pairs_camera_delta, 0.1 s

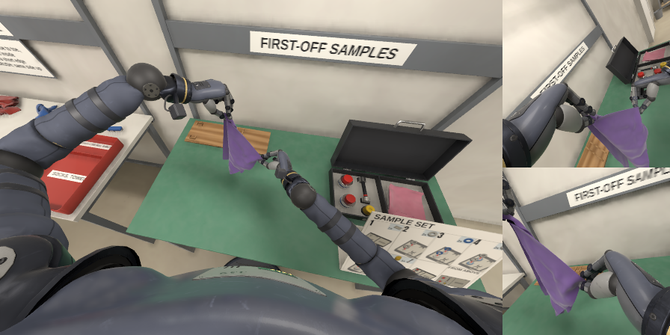R 43 -30 649, -70 -7 71, 38 -88 29, 0, tips 16 40 125, 25 50 126, 6 46 124, -10 43 56, -22 42 51. L -72 -164 528, 30 35 89, -80 60 4, 0, tips 15 -36 125, 25 -46 124, 6 -48 125, -10 -43 56, -22 -42 51. Base. Head 6 57. Camera 1639, 0 -54 -84

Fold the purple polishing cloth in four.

R: position x=+10 y=+0 z=-5 rotation rx=+2.5 ry=+1.2 rz=-5.5 thumb thumb_x=+3 thumb_y=+29 thumb_z=-14 index index_x=-7 index_y=-16 index_z=-8 middle middle_x=-2 middle_y=-12 middle_z=-7 ring ring_x=-1 ring_y=-1 ring_z=+0 little little_x=+0 little_y=+0 little_z=+0 | L: position x=-11 y=+6 z=+9 rotation rx=+0.0 ry=+0.7 rz=+0.1 thumb thumb_x=+4 thumb_y=-32 thumb_z=-14 index index_x=-6 index_y=+10 index_z=-5 middle middle_x=-1 middle_y=+13 middle_z=-7 ring ring_x=+0 ring_y=+0 ring_z=+0 little little_x=+0 little_y=+0 little_z=+0 | base forward=+0 left=+0 turn_left=+0.0 | head pan=+0.2 tilt=-0.1
